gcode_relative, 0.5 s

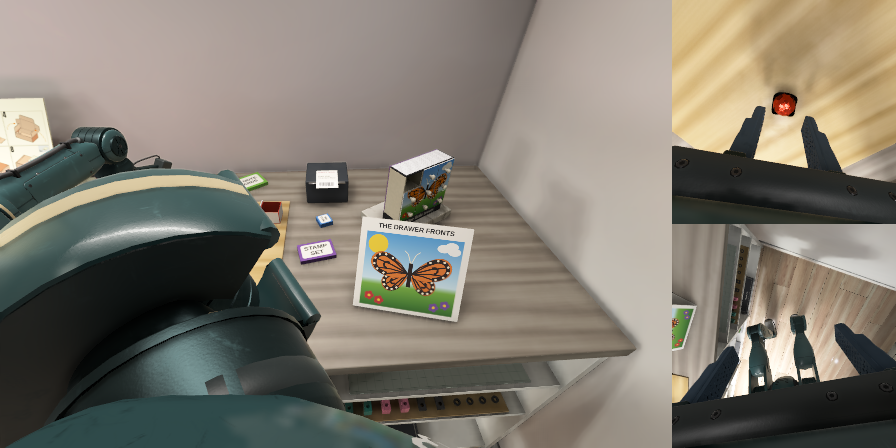R 403 -106 351, 0 0 -100, 0 -100 0, 110. L -5 691 72, 0 0 -100, 16 -99 0, 43. Base. Head 57 40. Camera 76 71 504, 42 64 -65, 84 -55 0

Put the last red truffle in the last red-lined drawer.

T2 G91 G1 X2.3 Y0.2 Z-36.1 A0.0 B0.0 C3.5 S42.7
